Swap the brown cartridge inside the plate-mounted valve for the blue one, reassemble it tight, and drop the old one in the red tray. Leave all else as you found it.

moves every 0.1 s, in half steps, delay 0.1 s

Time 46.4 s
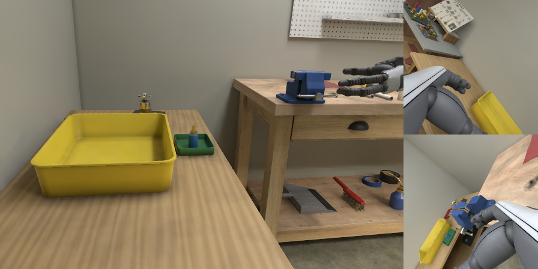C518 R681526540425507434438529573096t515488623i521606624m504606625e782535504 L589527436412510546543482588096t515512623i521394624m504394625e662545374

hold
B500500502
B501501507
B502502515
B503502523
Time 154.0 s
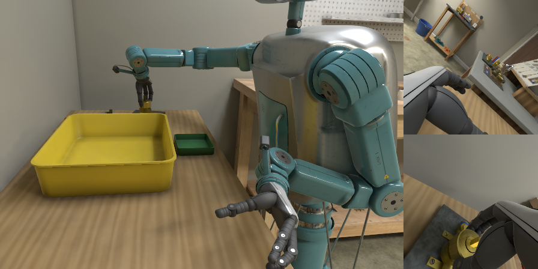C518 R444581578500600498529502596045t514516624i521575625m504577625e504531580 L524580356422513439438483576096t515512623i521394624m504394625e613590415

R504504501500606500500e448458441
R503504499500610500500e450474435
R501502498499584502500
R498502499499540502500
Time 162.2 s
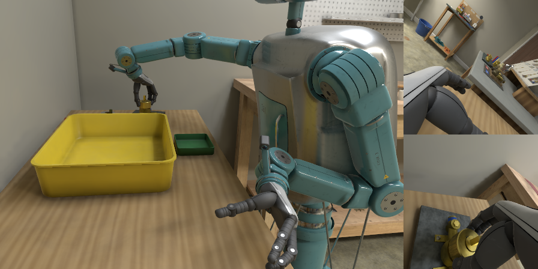C518 R444581578500600500572500569045t515516624i521576625m504577625e497519572 L524580356422513439438483576096t515512623i521394624m504394625e613590415

R502500501502562501500
R499500502502522501500
hold
hold
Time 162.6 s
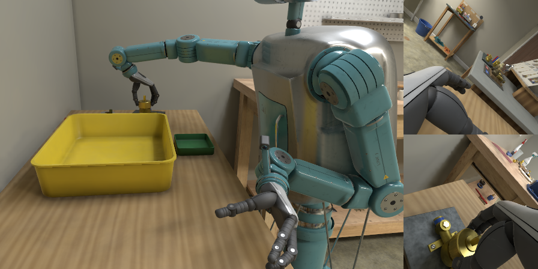C518 R444581578500600500593500537045t515516624i521576625m504577625e491522564 L524580356422513439438483576096t515512623i521394624m504394625e613590415

R499500502500498500500t501516498i500491499m500494499
R499500502500496500500t500504500i500497500m500498500
R499500502500490500500t500499500i500501500m500501500
R500500500500480500500t500499500i500501500m500501500
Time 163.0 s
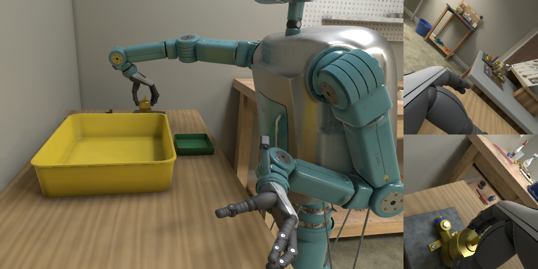C518 R444581578500600500592500539047t515515624i521577626m504578626e491522564 L524580356422513439438483576096t515512623i521394624m504394625e613590415

R500500500500460500500t500498500i500502500m500502500e518480524
R500500500500438500500t500498500i500502500m500502500
R498500499500414500500t499494500i500506500m500506500
R498500499500398500500
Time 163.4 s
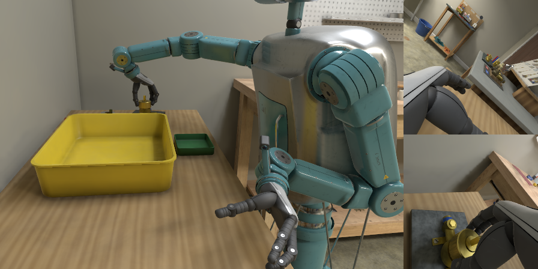C518 R444581578500600500573500569052t516513624i521580626m504580626e494519569 L524580356422513439438483576096t515512623i521394624m504394625e613590415

R500500500500392500500t500497500
R501500498500392500500i500501500e561490560
R501500496500392500500
R501500496498392499500
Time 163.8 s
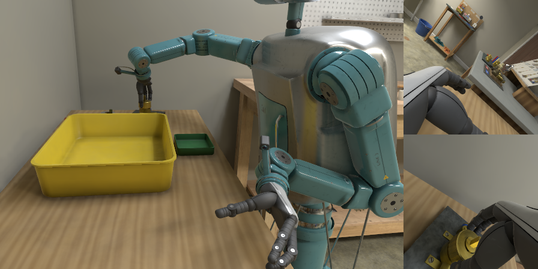C518 R444581578500600500502500600061t515509624i521585626m504585626e506516581 L524580356422513439438483577096t515512623i521394624m504394625e613590415

R502500497498392499500
R503500499500390500500e593526552
R503500499500390500500
R503500499500392500500
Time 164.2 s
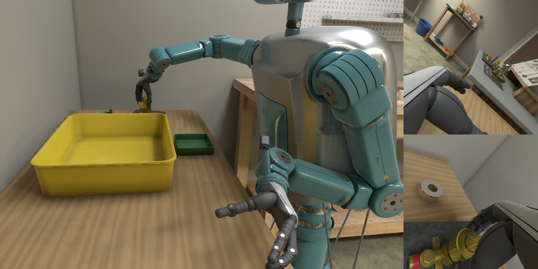C518 R444581577500600500430500571061t515509624i521585626m504585626e523520593 L524580356422513439438483576096t515512623i521394624m504394625e613590415

R501502498500398500500
R502502501500406500500
R501500503498410499500
R501500503498414499500
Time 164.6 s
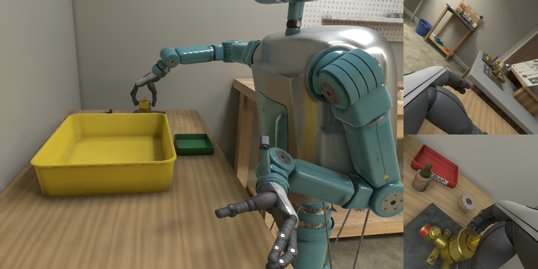C518 R445581577500600501400500506061t515509624i521585626m504585626e537525598 L524580356422513439438483576096t515512623i521394624m504394625e613590415

R501500503500416500500
R502500501500416500500
R502500501500414500500
R500498500500410500500
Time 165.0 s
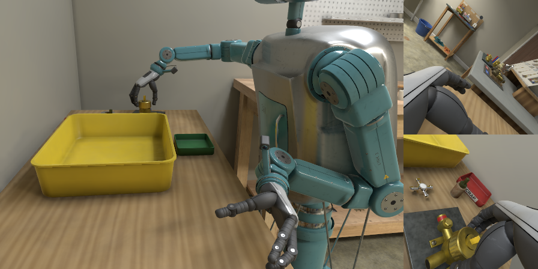C518 R445581577501600501415501448061t515509624i521585626m504585626e536525598 L524580356422513439438483576096t515512623i521394624m504394625e613590415

R500500500500402500500
R500500500500396500500e403480454
R500500500500392500500
R497496501499408502500
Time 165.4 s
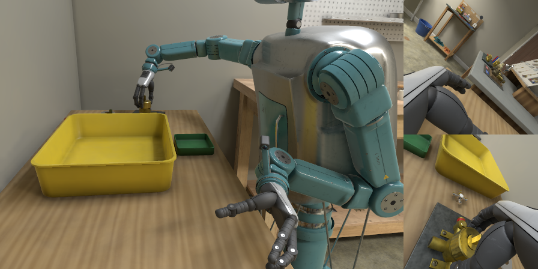C518 R445581578500600501470501405061t515509624i521585626m504585626e520521592 L524580356422513439438483576096t515512623i521394624m504394625e613590415

R499500497498448499500
hold
hold
R500500500502500501500
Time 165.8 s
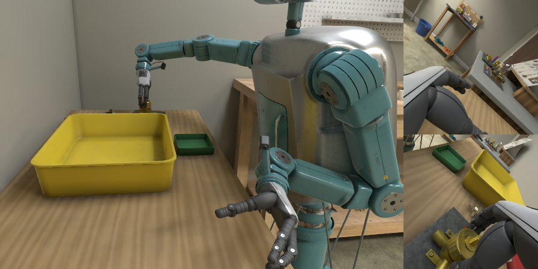C518 R445581577500600500503500400061t515509624i521585626m504585626e507522583 L524580356422513439438483576096t515512623i521394624m504394625e613590415

hold
hold
Rt500505500i500496500m500495500
hold
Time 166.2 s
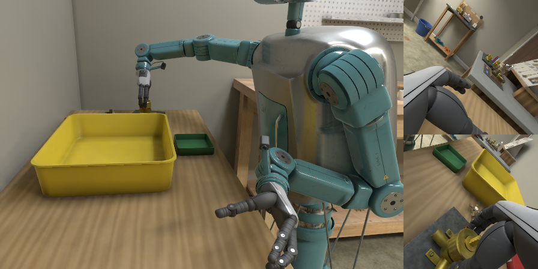C518 R445581577499600500503500400060t515509624i521584626m504585626e507521583 L524580356422513439438483576096t515512623i521394624m504394625e613590415

Rt500505500i500496500m500494500
Rt500504500i500495500m500494500
Rt499504500i500495500m500494500
Rt499499500i500495500m500499500
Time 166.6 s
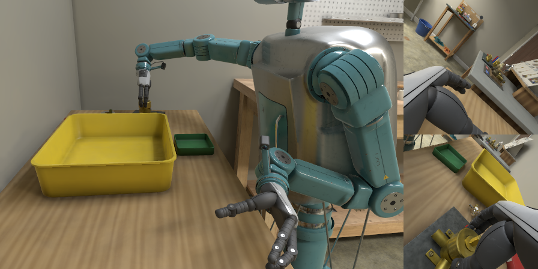C518 R445581577499600500503500400049t516514625i521578626m504578626e507521583 L524580356422513439438483576096t515512623i521394624m504394625e613590415

Rt500503500i500498500m500498499
Rt501511499i500494499m500495499
Rt501520497i499489498m500493498
Rt501521496i499487498m500492498
R501500503500508500500t501522495i499485497m501490497
R499500502500530500500
R499500502500558500500
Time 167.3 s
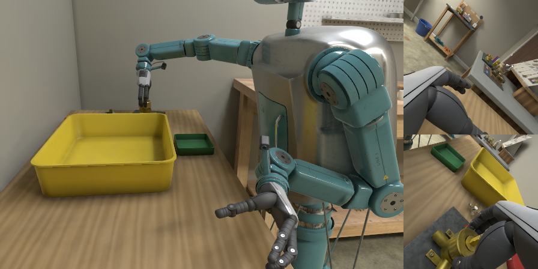C518 R445581577500600500498500400045t515517624i521577626m504577626e508521583 L524580356422513439438483576096t515512623i521394624m504394625e613590415

R499500502500586500500t501521496
R499502502500602500500
R500502500500602500500
R500502500499596502500
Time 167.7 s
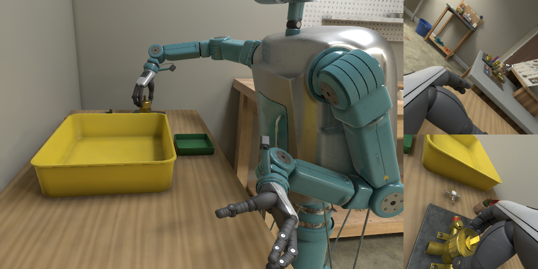C518 R445581577501600501441501420045t515517624i521577625m504577625e524522594 L524580356422513439438483576096t515512623i521394624m504394625e613590415

R499502502499592502500
R499500502499588502500
R500500500500586500500
R500502500500586500500
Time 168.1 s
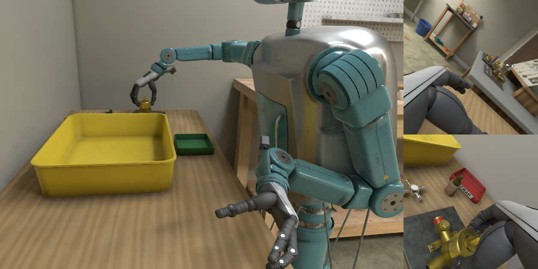C518 R445581577501600500404501472045t515517624i521577625m504577625e537525598 L524580356422513439438483576096t515512623i521394624m504394625e613590415

R499500502502588501500
R499500502502594501500
R499500502500602500500
R499500502499608502500e431474478
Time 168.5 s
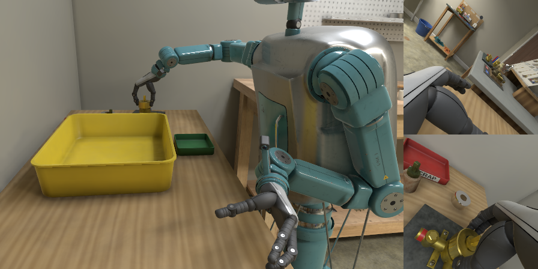C518 R445581577501600500407500537045t515516624i521577625m504577625e535525598 L524580356422513439438483576096t515512623i521394624m504394625e613590415

R499500502502612501500
R498500503502614501500t502522496m500490498e404466453
R499500502500614500500
R499500504500614500500
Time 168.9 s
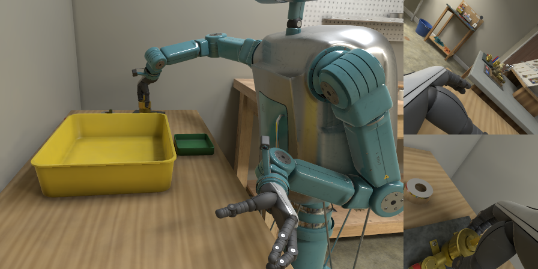C518 R444581577500600500463500593045t515516624i521576625m504576625e519519591 L524580356422513439438483576096t515512623i521394624m504394625e613590415

R501500503500614500500
R501500503500614500500e426500434
R499500502500614500500
R502500501500614500500
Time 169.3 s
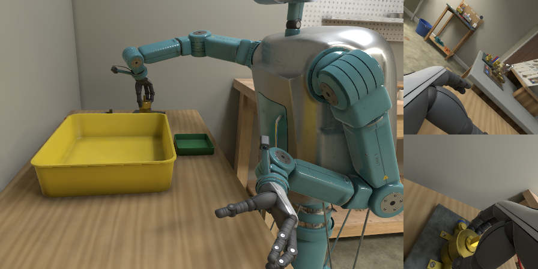C518 R444581578500600500543500590045t515515624i521575625m504576625e502518578 L524580356422513439438483576096t515512623i521394624m504394625e613590415

R502500501500614500500
R500500500500592500500e460518442
R500500500502548501500t504523495i500487497
R500500500502514501500
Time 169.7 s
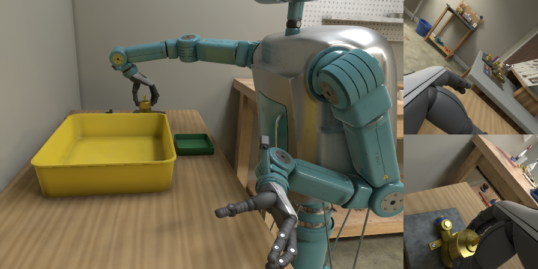C518 R445581578500600500592500539045t515516624i521576625m504576626e492522565 L524580356422513439438483576096t515512623i521394624m504394625e613590415

hold
hold
R499500502500496500500t501512498i499493499m500495499
R499500502500494500500t500501500i500499500m500499500
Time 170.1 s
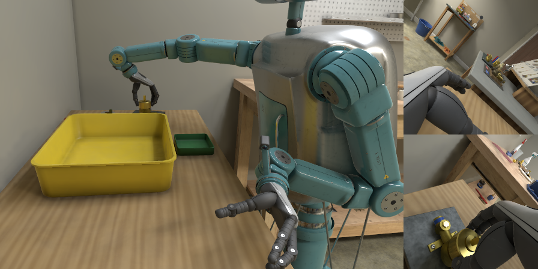C518 R445581578500600500593500537045t516516624i522576625m504576626e491522564 L524580356422513439438483576096t515512623i521394624m504394625e613590415

R499500502500490500500t500499500i500501500m500501500
R497500501500482500500t500499500i500501500m500502500
R497500501500460500500t500498500i500502500m500502500
R500500500500438500500t500497500i500502500m500502500
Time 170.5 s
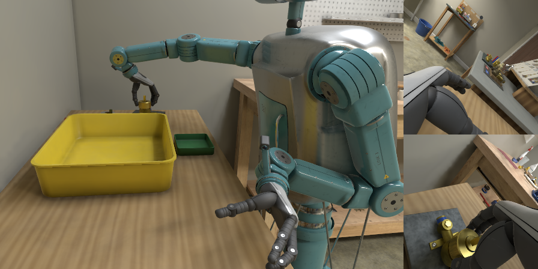C518 R444581578500600500588500548049t516514624i521578625m504579626e492521565 L524580356422513439438483576096t515512623i521394624m504394625e613590415

R500500500500414500500t499493500i500506500m500506500
R498500499500400500500t499496500i500505500e547478556
R499500497500392500500
R502500497500392500500
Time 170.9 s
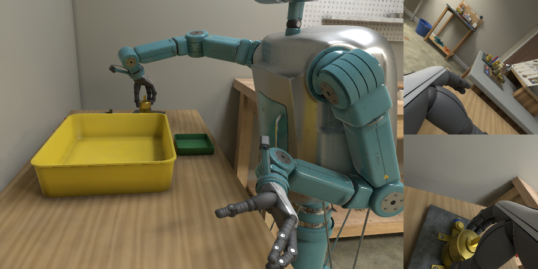C518 R444581578500600500541500591060t515509624i521584625m504584626e499518575 L524580356422513439438483576096t515512623i521394624m504394625e613590415

R501500498500392500500
R501502498500390500500e578506560
R501502496500390500500m500500499
R502500497498392499500
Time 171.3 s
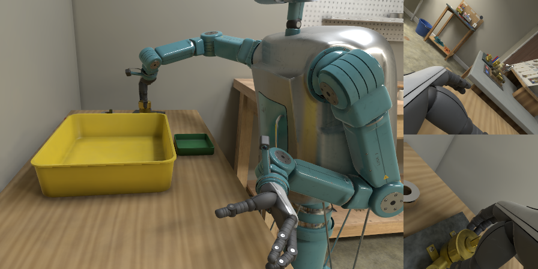C518 R444581577500600500463499593061t515509624i521584625m504585626e514518588 L524580356422513439438483577096t515512623i521394624m504394625e613590415

R503500499498392499500
R503500499500392500500t500501500
R503500499500398500500
R502500501500404500500
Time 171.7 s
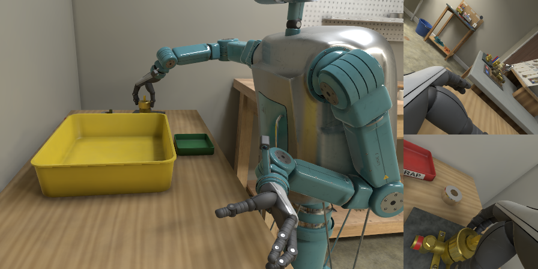C518 R445581577500600501408500539060t515509624i521584625m504585625e532524597 L524580356422513439438483577096t515512623i521394624m504394625e613590415

R501500503498410499500
R501500503498414499500
R501500503500416500500
R501500503502416501500
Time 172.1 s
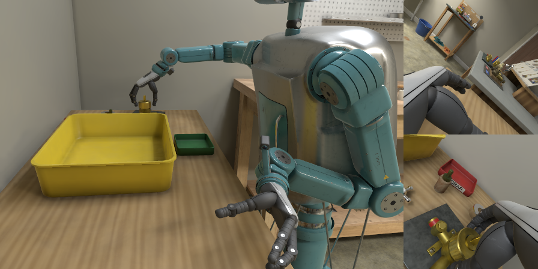C518 R445581577501600500403501475060t515509624i521584625m504585625e538526599 L524580356422513439438483576096t515512623i521394624m504394625e613590415

R502500501500414500500
R500500500500410500500
R500500500500400500500
R500500500500392500500e395482452
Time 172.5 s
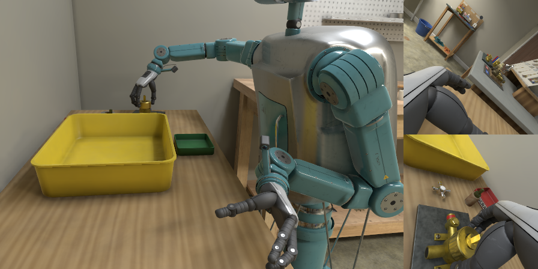C518 R445581578500600501437501422060t515509624i521584625m504585625e530523596 L524580356422513439438483576096t515512623i521394624m504394625e613590415

R498498499500390500500
R498496499499410502500
R501500498498452499500
hold
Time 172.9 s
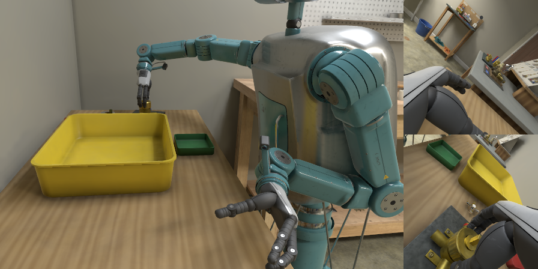C518 R445581577499600500501500400060t515509624i521584625m504585625e509522585 L524580356422513439438483576096t515512623i521394624m504394625e613590415

R500500500501498498500
hold
hold
Rt500505500i500495500m500495500
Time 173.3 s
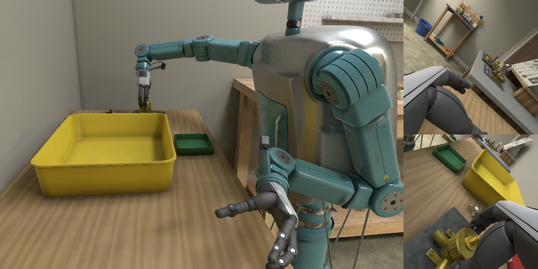C518 R445581577500600500503500400060t515509624i521584625m504585625e506522582 L524580356422513439438483576096t515512623i521394624m504394625e613590415

hold
Rt500505500i500495500
Rt500504500i500495500m500495500
Rt500504500i500495500
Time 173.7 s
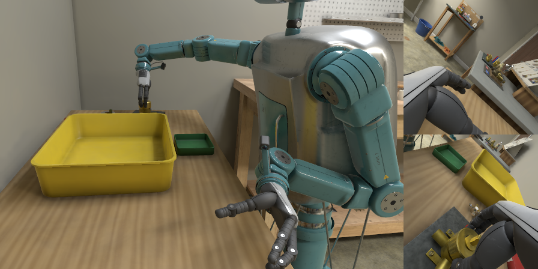C518 R445581577500600500503500400050t515514624i521579625m504579625e506522582 L524580356422513439438483576096t515512623i521394624m504394625e613590415

Rt500499500i499500500m500496500
Rt500506500i499496500m500499500
Rt501515498i499491499m500497499
Rt501522496i500486498m501494499
hold
R500500500500510500500t501521495i500484497m500491498
R500500500500532500500t501521496m500491498
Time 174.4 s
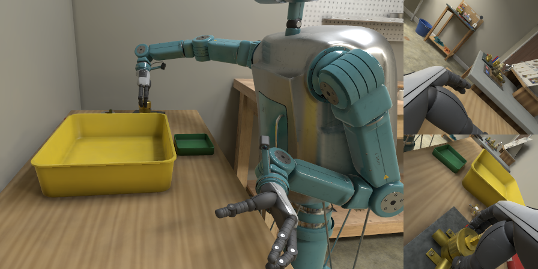C518 R445581577500600500502500400046t516517624i522578626m504578625e506522582 L524580356422513439438483576096t515512623i521394624m504394625e613590415

R500502500502560501500
R500502500502588501500
R502502501500602500500
R502502501500602500500
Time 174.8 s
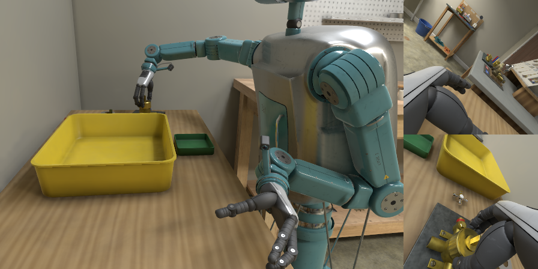C518 R445581577500600501455501411045t515517624i522577625m504578625e519522591 L524580356422513439438483576096t515512623i521394624m504394625e613590415

R500502500500596500500
R500502500499590502500
R500502500499586502500
R500502500500584500500
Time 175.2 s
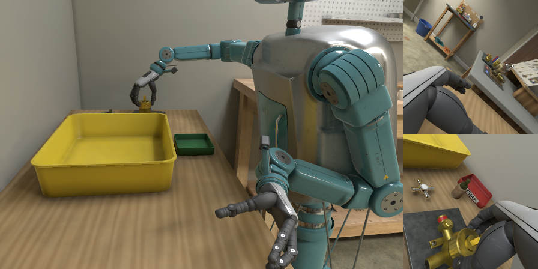C518 R445581577500600500409500459045t515517624i522577625m504578625e535524598 L524580356422513439438483576096t515512623i521394624m504394625e613590415

R499502502500584500500
R499502502500586500500
R499502502500592500500
R497502501500600500500
